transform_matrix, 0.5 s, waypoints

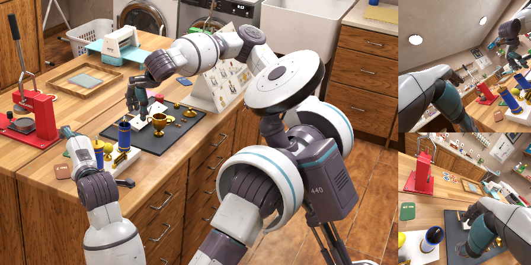R 697 1 158, 0 0 -100, 90 -43 0, 60, tips 21 18 153, 34 98 155, 9 98 155. L 565 431 222, 69 -31 -66, -60 27 -76, 119, tips 21 14 152, 30 -130 154, 6 -130 154. Base. Camera -403 1302 1081, 47 -73 -51, -81 -58 8
right matrix: 0.431 0.902 -0.001 0.697 0.902 -0.431 0.003 0.001 0.002 -0.002 -1.000 0.158; gripper: 0.060; thumb: 0.021 0.018 0.153; index: 0.034 0.098 0.155; middle: 0.009 0.098 0.155
left matrix: -0.415 -0.595 0.688 0.565 -0.910 0.275 -0.312 0.431 -0.003 -0.755 -0.656 0.222; gripper: 0.119; thumb: 0.021 0.014 0.152; index: 0.030 -0.130 0.154; middle: 0.006 -0.130 0.154
base: 0.000 0.000 0.000

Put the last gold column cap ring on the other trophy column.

right matrix: 0.824 0.567 0.001 0.724 0.567 -0.824 -0.002 -0.200 -0.001 0.002 -1.000 0.113; thumb: 0.021 0.019 0.153; middle: 0.009 0.098 0.154
left matrix: -0.415 -0.596 0.687 0.565 -0.910 0.275 -0.310 0.430 -0.004 -0.754 -0.657 0.222
